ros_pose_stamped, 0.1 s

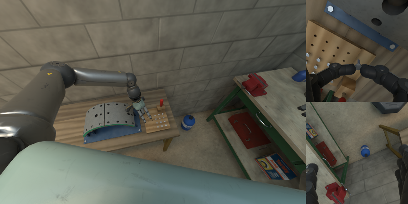R 358 -492 1360, 0 0 -100, 0 100 0, 126, tips 0 -75 145, 23 74 147, 0 74 147, -23 74 147. L 508 173 923, 0 -8 -100, 67 74 -6, 6, tips 0 14 129, 23 -91 139, 0 -9 130, -23 -93 137. Base. Head 10 56. Camera 126 12 1651, 55 10 -83, 17 -98 0
right_pose: {position: {x: 0.3584, y: -0.4916, z: 1.3595}, orientation: {x: 0.000, y: -1.000, z: -0.001, w: 0.001}}
right_gripper: {position: 0.1261}
right_thumb: {thumb_x: 0.0000, thumb_y: -0.0753, thumb_z: 0.1451}
right_index: {index_x: 0.0230, index_y: 0.0737, index_z: 0.1467}
right_middle: {middle_x: 0.0000, middle_y: 0.0737, middle_z: 0.1467}
right_ring: {ring_x: -0.0230, ring_y: 0.0737, ring_z: 0.1467}
left_pose: {position: {x: 0.5083, y: 0.1734, z: 0.9235}, orientation: {x: 0.360, y: 0.932, z: -0.039, w: 0.016}}
left_gripper: {position: 0.0055}
left_thumb: {thumb_x: 0.0000, thumb_y: 0.0138, thumb_z: 0.1289}
left_index: {index_x: 0.0230, index_y: -0.0910, index_z: 0.1386}
left_middle: {middle_x: 0.0000, middle_y: -0.0094, middle_z: 0.1302}
left_ring: {ring_x: -0.0230, ring_y: -0.0927, ring_z: 0.1374}
base: {forward: 0.0000, left: 0.0000, turn_left: 0.000}
head: {pan: 0.174, tilt: 0.978}

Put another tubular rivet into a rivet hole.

right_pose: {position: {x: 0.3580, y: -0.4904, z: 1.3600}, orientation: {x: 0.000, y: -1.000, z: 0.000, w: 0.001}}
left_pose: {position: {x: 0.4957, y: 0.2268, z: 0.9615}, orientation: {x: 0.298, y: 0.952, z: -0.067, w: 0.020}}
left_gripper: {position: 0.0000}
left_thumb: {thumb_x: 0.0000, thumb_y: 0.0105, thumb_z: 0.1272}
left_index: {index_x: 0.0230, index_y: -0.0929, index_z: 0.1363}
left_middle: {middle_x: 0.0000, middle_y: -0.0045, middle_z: 0.1280}
left_ring: {ring_x: -0.0230, ring_y: -0.0934, ring_z: 0.1373}
head: {pan: 0.172, tilt: 0.978}
